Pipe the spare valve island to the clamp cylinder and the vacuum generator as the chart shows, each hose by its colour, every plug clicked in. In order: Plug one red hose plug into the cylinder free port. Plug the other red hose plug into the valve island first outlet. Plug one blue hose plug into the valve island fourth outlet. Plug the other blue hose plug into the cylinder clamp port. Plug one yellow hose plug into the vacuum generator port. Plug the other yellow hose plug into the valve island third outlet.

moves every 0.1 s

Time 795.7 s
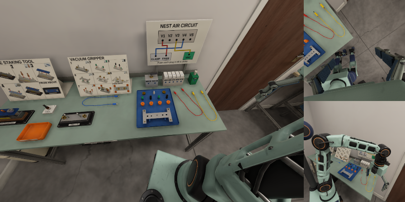C553 R623578308501600500595499470138e550499259

hold
B502503504
B507509515
B514517528
B520524539
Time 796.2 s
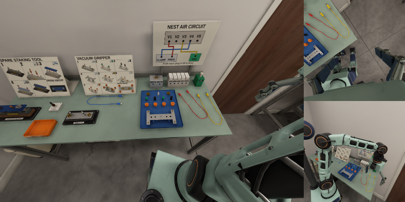C553 R623578308501600500595499470138e551499258

B523529546
B524531549
B522529546
B518523537
B512516526
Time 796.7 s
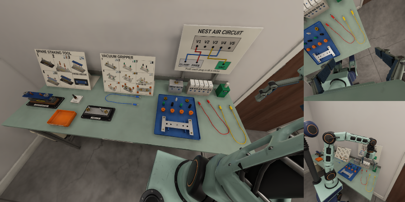C553 R623578308501600499595499470138e551498258

B505507512
hold
hold
hold
hold
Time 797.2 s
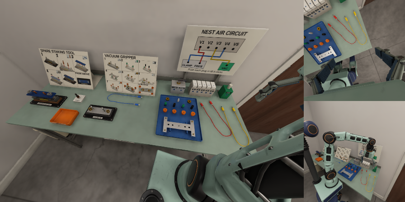C553 R623578308501600500595499470138e550499259

R492500502500500500464
R483501506500500500460
R474510515500500500460
R470522523500499500460
R475529528502495499460
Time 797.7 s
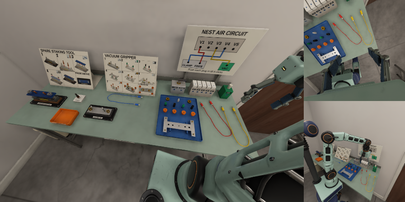C553 R612585316502600500596499472093e547498257

R482532529505491499460
R486536530508488499460
R488539532509487499500
R490540533508488500500
R491541533507489500500
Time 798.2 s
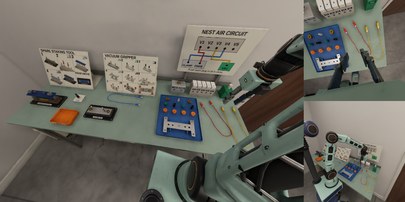C553 R605606334501599513600500493046e549499264

R493542534507490500500
R493542533507490500500
R493542533507490500500
R493541533507490500500
R493540532507491501500
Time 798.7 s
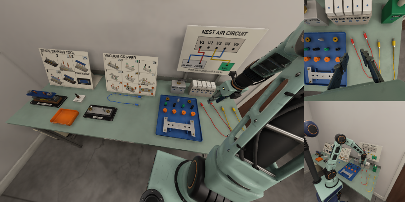C553 R601627350498597523599500511046e557505281

R493539530507491501500
R495529523506493500483
R498517515504496500500
R499507507
R500503502
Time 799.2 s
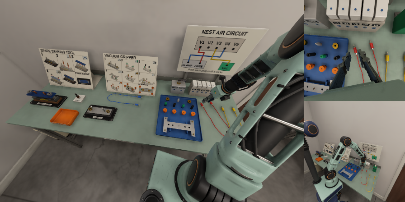C553 R598640361494595530598500521029e564512290

hold
hold
hold
R500505502500499500500
R500512504500499500497
R501522505
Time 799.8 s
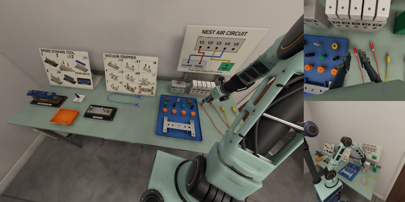C553 R598643362493595530598500522026e566513292

R501529506500499500500
R501527504
R500519501
R499511499
R500507500
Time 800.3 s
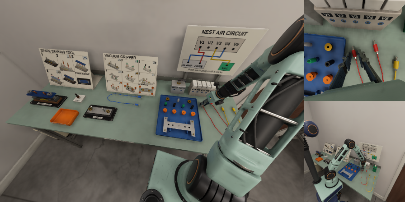C553 R598655363493595530597500523026e572519298

hold
R500502500
R500502500500500500493
hold
hold
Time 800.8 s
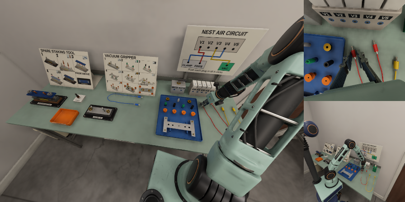C553 R599656364494595530597499523019e572520298

R498502499500500501500
R499502499500500501481
hold
R498501500
hold
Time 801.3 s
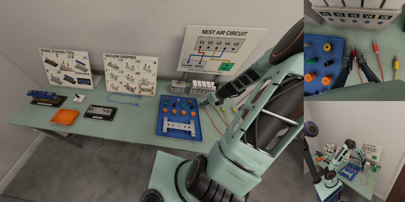C553 R599656364493595530597500523013e573520298

R498500500
R499494500
R500485500
R500470500
R496459502
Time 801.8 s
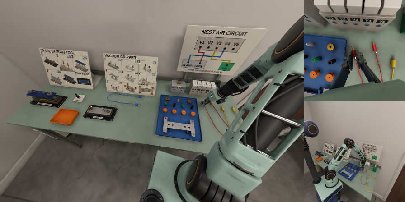C553 R598649363493595530597500523013e569516295

R485458505500504500500
R474465509499508500500
R465472513499510500500
R460478515499510500500
R458480515500511500500
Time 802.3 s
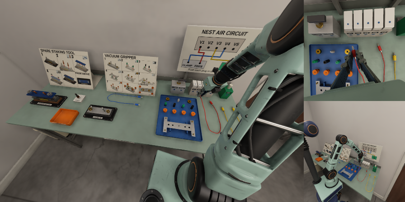C553 R583630369497595531600500509013e553507288

R457480515500512500500e467493494
R458484516500513500500
R461493516500514500500
R468512515500510500500
R476530514500504500500
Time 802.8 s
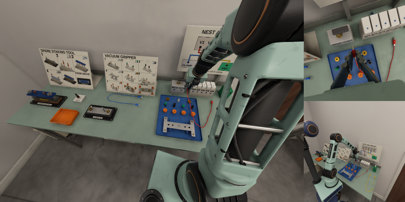C553 R563624377504595531599500487013e538507289

R487542512
R496543508
R500533503
R501521501
R500509500
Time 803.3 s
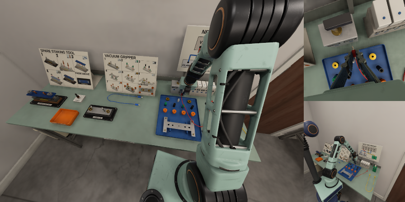C553 R558645382505595531599500486013e538515301

R501502500
hold
R500500501
hold
hold
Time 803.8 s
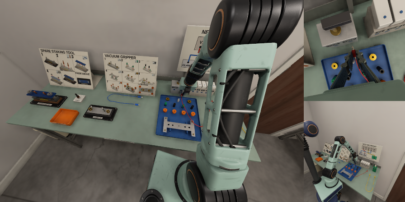C553 R558646382504595531599500486013e538515302

hold
R500499503
R500498507
R500498509
R501499509
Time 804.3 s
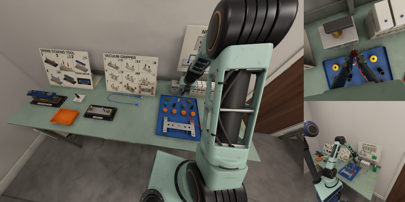C553 R558645384504595531599500486013e538516303

R502499509
R502499508
R501500508
R501500509
R501500512
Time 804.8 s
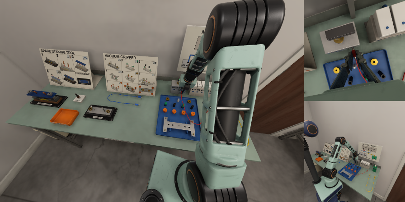C553 R559645388504595530599500486013e538518306

R502500514
R502500515
R502500517
hold
hold
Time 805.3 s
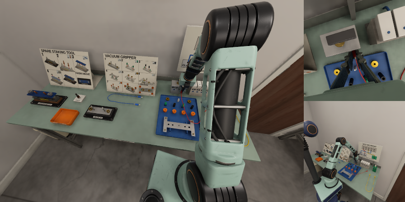C553 R559645391504596528599500486013e538520309

R500500506
R499500500
R499500499
R499499499
hold
hold
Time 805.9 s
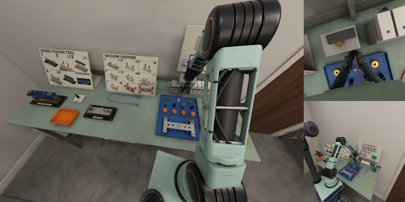C553 R559645390505595531599500486013e538518306

R499499499
hold
R499499498
hold
hold
R500500500
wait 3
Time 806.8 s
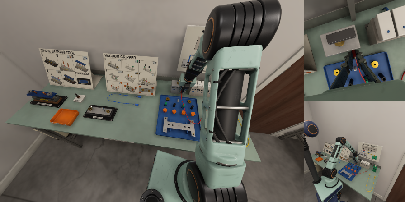C553 R559645390505595531599500486013e538518306

R500500499500500500510
R500500499500500500508
hold
hold
R500497499
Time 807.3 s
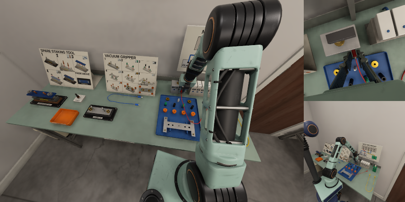C553 R559645389505595531599500486021e538518306

R499489495
R503481491500501500500
R516477488499505500503
R531480488499509500505
R544488489499513500500
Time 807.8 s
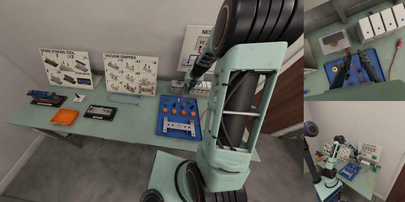C553 R568635384508595530597500476026e539513299

R551498489499515501500
R553504488499516501500
R553507486499516500503
R551509485499517500500
R551510484499518500500
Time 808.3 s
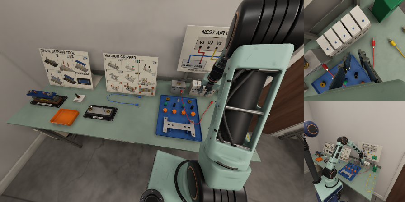C553 R597638376515596524585501447029e547515302

R550512484499517500500
R544511485499514500500
R531508489500510500500
R518504494500506499500
R508502497500503499500
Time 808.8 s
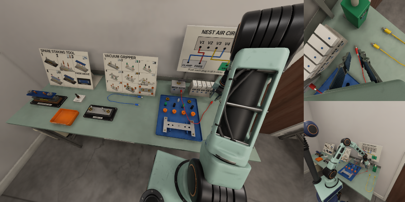C553 R615642370519596520573500431029e554520306

R502501499
hold
hold
hold
R501505499
R503511498500499500497
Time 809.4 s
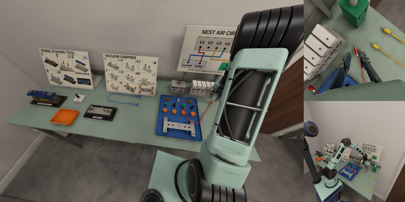C553 R616644370519596520572500431029e554520307

R504519497
R503525497500499500496
R502523498
R501516499
R500510500
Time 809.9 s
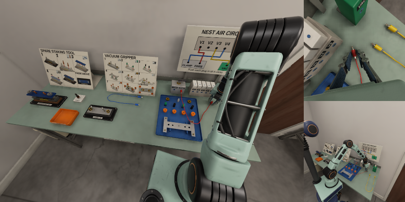C553 R617655369519596520573500432025e559525310

R499506500
R500503500
hold
hold
R500501500500500500495
hold
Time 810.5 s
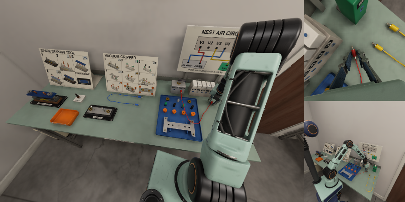C553 R617655369519596520573500432024e559526311

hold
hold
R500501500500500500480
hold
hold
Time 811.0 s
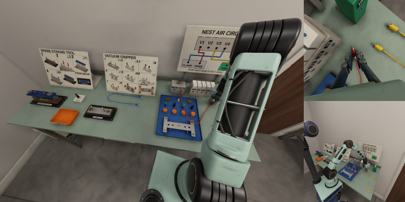C553 R617656369519596520573500432013e559526311

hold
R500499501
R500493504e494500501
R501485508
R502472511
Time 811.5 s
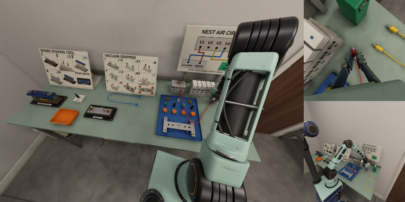C553 R617652370519596520573500432013e557525311

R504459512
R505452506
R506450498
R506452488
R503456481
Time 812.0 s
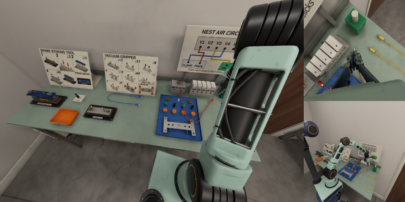C553 R619627371519596521573500432000e553516302

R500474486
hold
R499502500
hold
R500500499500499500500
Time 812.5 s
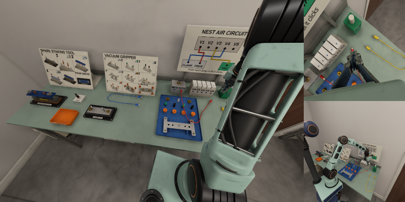C553 R619620367519596520573500432000e551512297

hold
hold
R500501500500500500510
R499505501500500500507
R498512503500501500515
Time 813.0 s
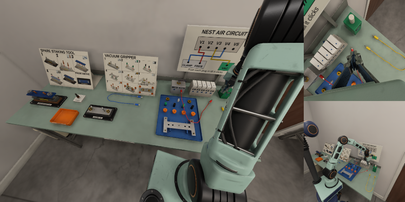C553 R619621368519596520574500432000e552513297

R495523505500502500500
R493532508500503500526
R492536509500503500500
R493534508500503500525
R495525505
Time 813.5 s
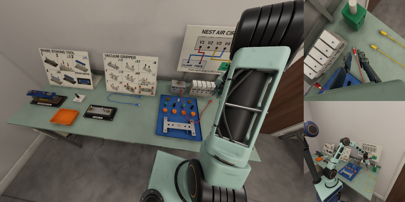C553 R616638371520596519570500429029e552519306

R497515503500501500500
R499506501
R499502501
hold
hold
hold
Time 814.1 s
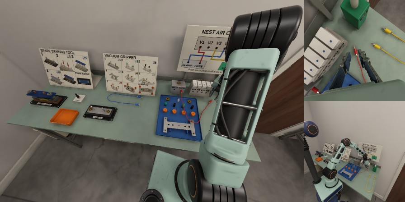C553 R615642372520596519570500428030e552521308

R501505500
R501511499500500500496
R501520499
R500526499
R500523500
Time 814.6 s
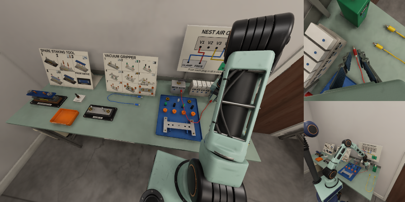C553 R615650372520596519570500428026e555525311

R500517499
R500510500
R500506500
R500503500
hold
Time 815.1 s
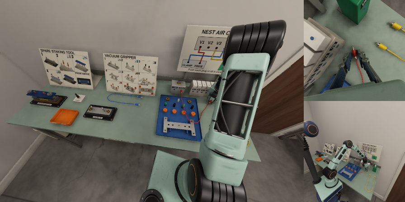C553 R615655372520596519570500428026e556527313

R500501500500500500493
hold
hold
hold
R500501500501500500481
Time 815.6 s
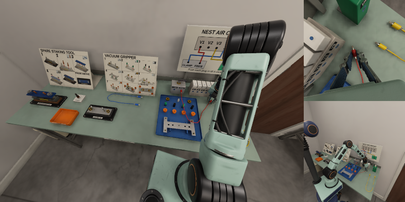C553 R615655372520596519570500428019e556527314

hold
hold
hold
hold
hold
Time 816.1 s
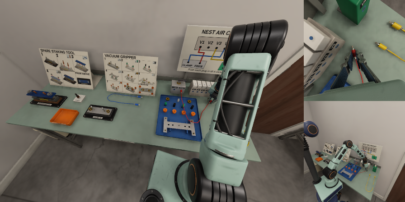C553 R615655372520596520570500428012e557527313

R500496500
R501489500
R504476499
R506463498
R507454498
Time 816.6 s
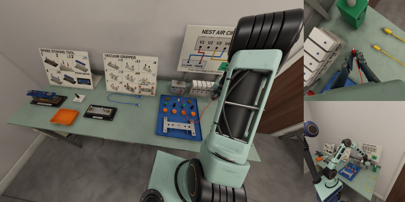C553 R617643371520596520570500428012e555522309

R507451498
R507450498
R506450498
R499456499499498500500
R489465501499494500500e490489486
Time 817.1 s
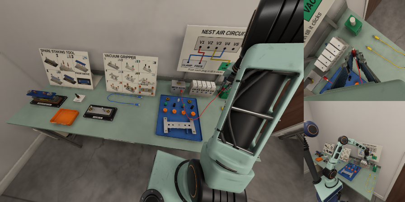C553 R618616370520596520571500430012e551513298

R482480502500490500500
R477497503500486500500
R473512503500483500500
R469522503500483501500
R465528504500483501500
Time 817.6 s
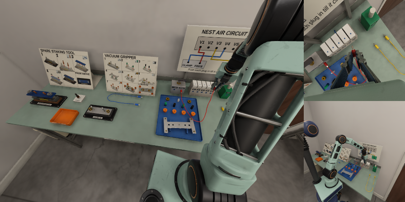C553 R606618372514596524587500450012e549510293

R463531504500483500500
R464531504500483500500
R465531504500483501500
R469530505500485501500
R476529508500489500500
